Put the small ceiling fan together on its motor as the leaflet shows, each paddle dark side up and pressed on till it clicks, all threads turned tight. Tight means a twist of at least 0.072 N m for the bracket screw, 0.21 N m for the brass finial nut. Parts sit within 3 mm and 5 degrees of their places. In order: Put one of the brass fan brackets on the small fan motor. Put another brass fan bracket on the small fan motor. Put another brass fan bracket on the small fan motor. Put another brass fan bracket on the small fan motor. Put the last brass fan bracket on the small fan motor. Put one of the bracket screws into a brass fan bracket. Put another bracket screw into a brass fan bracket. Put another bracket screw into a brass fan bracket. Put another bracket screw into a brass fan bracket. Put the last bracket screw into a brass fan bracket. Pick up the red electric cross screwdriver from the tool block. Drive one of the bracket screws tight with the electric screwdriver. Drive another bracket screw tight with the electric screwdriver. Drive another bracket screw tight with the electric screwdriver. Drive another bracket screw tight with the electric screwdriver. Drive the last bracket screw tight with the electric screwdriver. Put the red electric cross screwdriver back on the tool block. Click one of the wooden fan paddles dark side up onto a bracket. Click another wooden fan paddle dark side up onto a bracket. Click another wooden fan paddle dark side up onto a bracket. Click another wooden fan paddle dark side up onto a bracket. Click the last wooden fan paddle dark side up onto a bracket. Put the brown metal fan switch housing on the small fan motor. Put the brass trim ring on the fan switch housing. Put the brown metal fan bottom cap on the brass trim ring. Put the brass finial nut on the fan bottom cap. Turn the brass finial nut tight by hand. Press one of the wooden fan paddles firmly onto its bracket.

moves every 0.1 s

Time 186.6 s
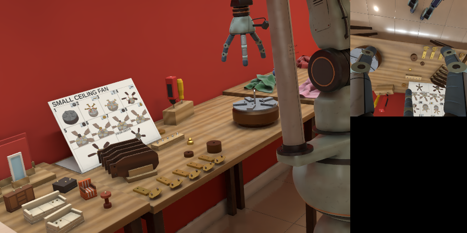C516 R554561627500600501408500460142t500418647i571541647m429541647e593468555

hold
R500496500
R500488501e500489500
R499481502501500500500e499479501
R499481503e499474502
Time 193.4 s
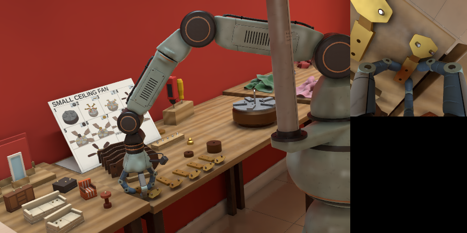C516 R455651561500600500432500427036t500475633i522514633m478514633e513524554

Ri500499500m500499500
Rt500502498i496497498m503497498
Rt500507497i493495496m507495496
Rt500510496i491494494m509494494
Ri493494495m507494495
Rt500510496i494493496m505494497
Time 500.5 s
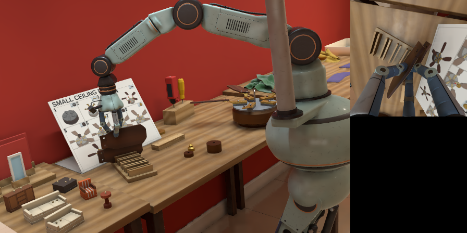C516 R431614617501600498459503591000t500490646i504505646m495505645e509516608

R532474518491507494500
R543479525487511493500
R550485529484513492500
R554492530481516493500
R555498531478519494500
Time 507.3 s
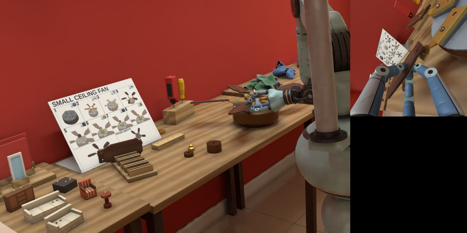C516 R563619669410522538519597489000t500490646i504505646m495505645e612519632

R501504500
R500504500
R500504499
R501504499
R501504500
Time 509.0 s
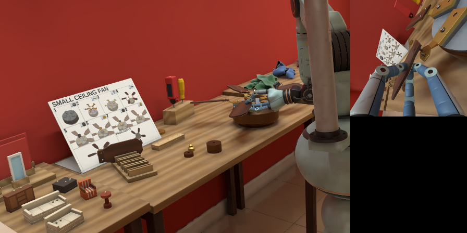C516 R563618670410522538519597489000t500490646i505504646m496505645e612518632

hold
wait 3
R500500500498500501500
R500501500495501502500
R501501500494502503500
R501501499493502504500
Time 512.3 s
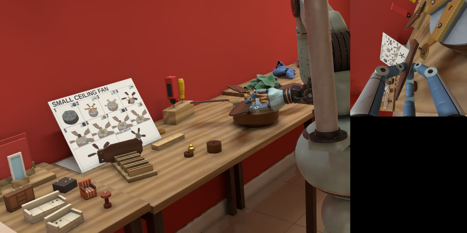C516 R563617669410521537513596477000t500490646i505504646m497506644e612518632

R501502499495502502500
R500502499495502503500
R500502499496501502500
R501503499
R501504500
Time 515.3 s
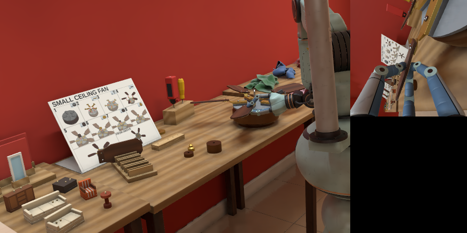C516 R564622668410521538510595470000t500488646i506502646m498504644e614523633

R498497501
R499498501
Rt500536471
hold
hold
R500500500
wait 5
Rm533476457
Ri461477452
Rt500527482i470482470m525481473
Rt500509496i492493494m506494494
Rt500499500i504500500m496501500
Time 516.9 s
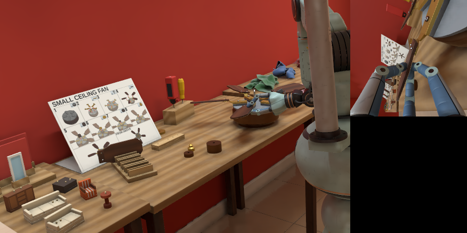C516 R564621669410521538510595470001t500489646i507504646m498506644e613522633

Rt500497500i506501501m494501500
Rt500495499i509502500m491502500
Rt500486500i515507500m481505502
Rt500487500i513508500m480505502
Rt500494500i507505500m482504502
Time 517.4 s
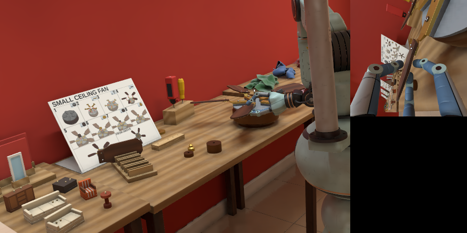C516 R564621669410521538510595470030t500476646i521510646m482512645e613522633

Ri501502500m488502501
Rt500502500m494501501
Rm498500501
Ri499500500m501499501
Rt500500501m503498501
Rm505497501
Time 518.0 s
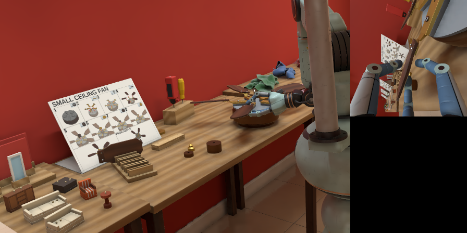C516 R564621669410522538510595470037t500476646i522512646m473514647e613522633

Ri499500500m506497500
Rm506497500
Rm506497499
Ri499500500
Rm504498499
hold
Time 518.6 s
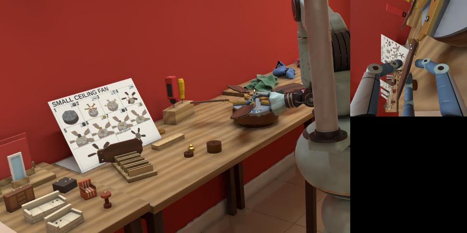C516 R564622669410522538510595470031t500476647i521512646m480512647e613522633

Rm502498499
R501500500t500502500i499500500m502497499
R504498499i498499500m501498499
R508496497499500498500m500498499
R513495494497500494500
R517492493496500490500
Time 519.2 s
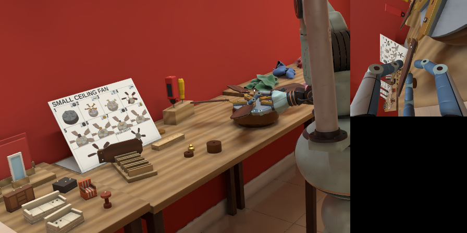C516 R568620667411526538514594468028t500478647i519511646m482512646e616518631

R517486492494499486500
R513481494493498482500m499498500
R500480499496495482500m499500500
R485482505501490484500
R469488512506483487500m500501500
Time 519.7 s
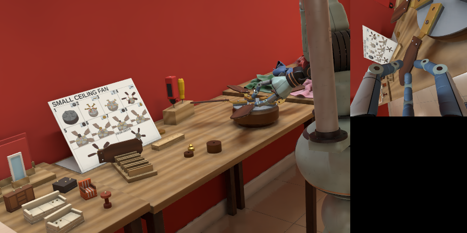C516 R570612666420553529543584466028t500478647i519511646m481510646e611496621

R456494516510478491500
R447499516513476494500
R443501514515475495500
R441502510515475496500
R439502507515476497500
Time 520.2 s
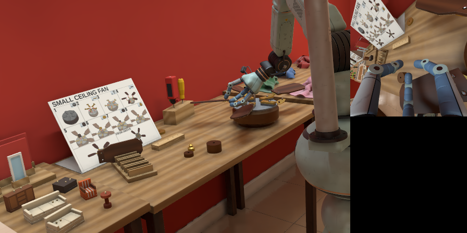C516 R542611672420559506559580510028t500478647i519511646m481511646e594500622

R440503504515477498500
R441502500515477499500
R440502497516478499500
R441502494515479499500
R441502491515479500500
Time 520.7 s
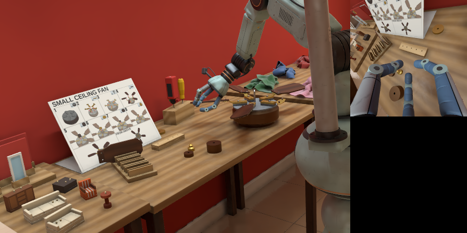C516 R509613671423563489548568555028t500478647i519511646m481511646e575509622

R441502488515479500500
R442502485515480501500
R442502482514481502500
R444502480514481502500
R444502477514481502500
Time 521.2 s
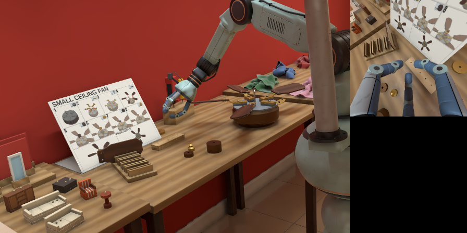C516 R477614662429566478519549585028t500478647i519511646m481511646e558519617

R446502475514483502500
R447502473514483503500
R449502470514483504500
R449502468514483504500
R451501466513484504500
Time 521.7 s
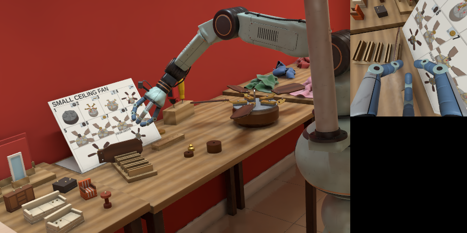C516 R448615646434569472485524596028t500478647i519511646m481511646e542529609

R454502464513484504500
R458502465512485505500
R463501468510487505500
R471501474508490504500
R481501482506494502500
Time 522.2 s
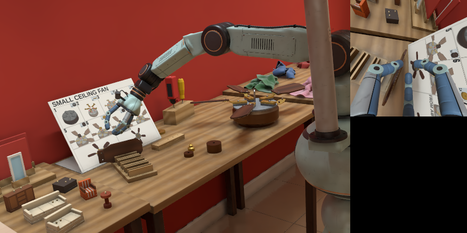C516 R427616628436571470460503591028t500478647i519511646m481511646e532539599

R491500491503497501500
R497500497
hold
hold
hold
R501504501
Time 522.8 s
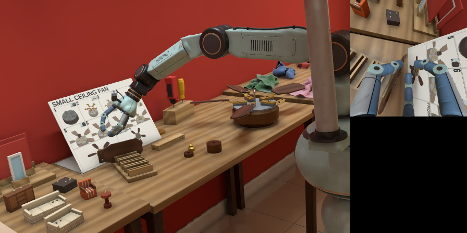C516 R424616625436571470457500590028t500478647i519511646m481511646e530540597

R502509501
R502514500500501501500
R502517500
R502519500
R501520500
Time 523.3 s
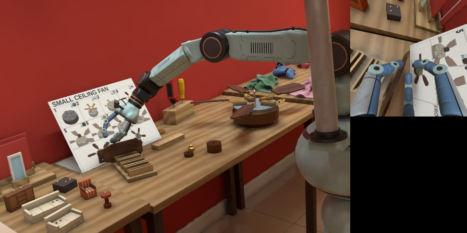C516 R425624625436570470458500591028t500478647i519511646m481511646e530544598

R500518499
R500516499
R501511499
R501508499
hold
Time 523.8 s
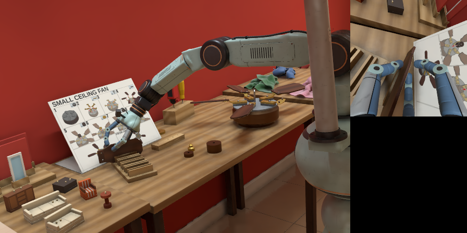C516 R426631625436570470458500591028t500478647i519511646m481511646e530550598

R500501500
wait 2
Rt500506499i496498500m504498500
hold
Rt500505500i496498500
Rt500504500i496498500m504498500
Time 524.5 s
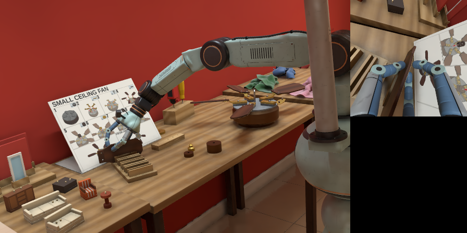C516 R426632625436570470458500591019t500484646i515509646m484509646e530550598

Rt500504500i496498500
Rt500505500i496498500m504498500
Rt500504500i496497500m504498500
Rt500499500i496497500m504498500
Ri496497500m504497500
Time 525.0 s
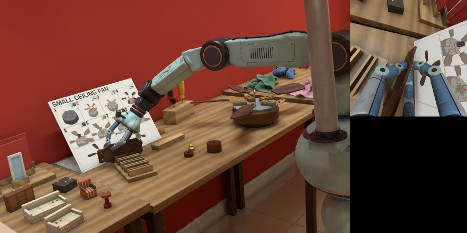C516 R426632625435570470458500591010t500487647i511507647m489507647e530550598

Ri495496499m499500500
Ri495496500
Ri495497500m498501500
Rt500515492i483489487m519489488
Rt500529481i469481468m535480470
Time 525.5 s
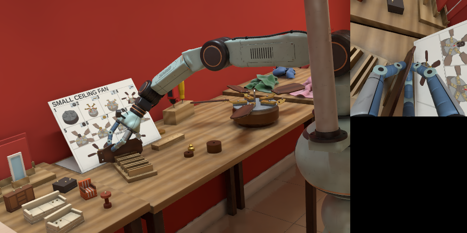C516 R426632625436570470458500591004t500486646i504504647m491505645e530550598

Rt500537471i463477452m540477455
Rt500535472m538478457
Rt500534473
hold
hold
R500494500
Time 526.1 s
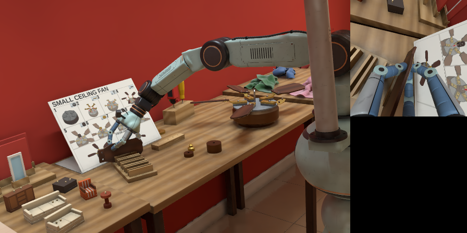C516 R426632625435570470458500591000t500489645i503504645m494504644e530550598

R500487500
R500478500
R501472500
R504467503499501499500
R510467507498502499500
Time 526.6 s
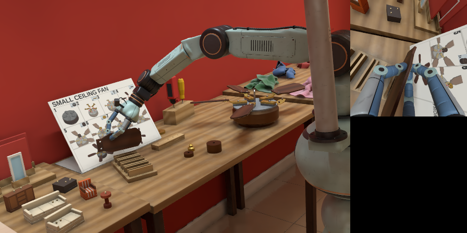C516 R426621625435570470458500591000t500489645i503504645m494504644e531539598

R519468514496503498500
R528471521494504497500
R538475529492506496500
R544479534491508496500
R548481536490509496500
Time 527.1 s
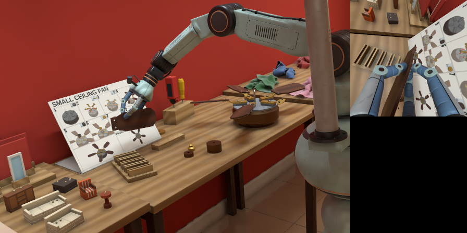C516 R443604639436570469469513594000t500489645i503504645m494504644e541523604

R550484535489509496500
R552486534489509497500
R553488533489509497500
R553489530489509497500
R554490529488509497500
